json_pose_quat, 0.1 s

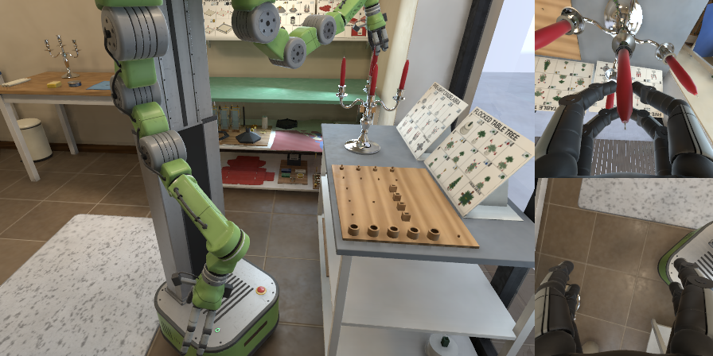R 340 -328 678, -20 -34 -92, -75 66 -8, 126, tips 18 -74 147, 18 74 147, -18 74 147, -18 -74 147. L 222 829 1176, 25 25 -94, -67 74 2, 15, tips 19 16 146, 18 -16 146, -18 -6 143, -18 7 143. Base. Camera 816 -596 1379, -57 66 -49, 76 65 -1
{"right": {"position": [0.340, -0.328, 0.678], "rotation": [0.166, 0.398, -0.895, 0.118], "gripper": 0.126, "thumb": [0.018, -0.074, 0.147], "index": [0.018, 0.074, 0.147], "middle": [-0.018, 0.074, 0.147], "ring": [-0.018, -0.074, 0.147]}, "left": {"position": [0.222, 0.829, 1.176], "rotation": [0.165, -0.354, 0.918, 0.073], "gripper": 0.015, "thumb": [0.019, 0.016, 0.146], "index": [0.018, -0.016, 0.146], "middle": [-0.018, -0.006, 0.143], "ring": [-0.018, 0.007, 0.143]}, "base": [0.000, 0.000, 0.000]}

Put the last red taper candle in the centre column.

{"left": {"position": [0.222, 0.829, 1.173], "rotation": [0.164, -0.354, 0.918, 0.073], "gripper": 0.001, "thumb": [0.019, 0.008, 0.143], "index": [0.018, -0.003, 0.141], "middle": [-0.018, -0.002, 0.142], "ring": [-0.018, 0.003, 0.141]}}
